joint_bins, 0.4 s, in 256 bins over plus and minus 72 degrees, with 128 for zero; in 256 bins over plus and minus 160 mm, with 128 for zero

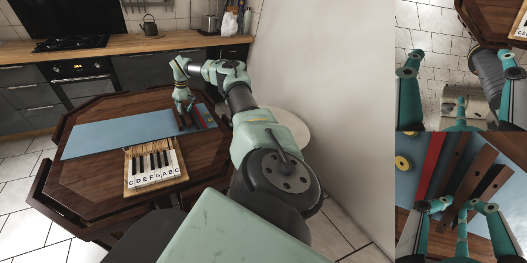R joints 94 61 -106 54 -110 96 92, 516 -592 806, 1 0 -100, 62 78 0, 14, tips 0 -25 147, 8 7 143, -6 7 143. L joints 122 25 -99 78 -106 124 -80, 524 136 1081, 0 0 -100, 0 -100 0, 142, tips 0 82 147, 71 -41 147, -71 -41 147. Torso joints 256. Base. Head -56 43. Camera 72 -71 1297, 41 -61 -68, -83 -56 0

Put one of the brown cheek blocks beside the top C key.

146 138 125 161 116 144 143 0 128 128 128 128 128 128 128 128 128 128 128 128 128 128 128 128 255 128 128 128 128 128 128 128 128 128 128 128 128 128 128 128
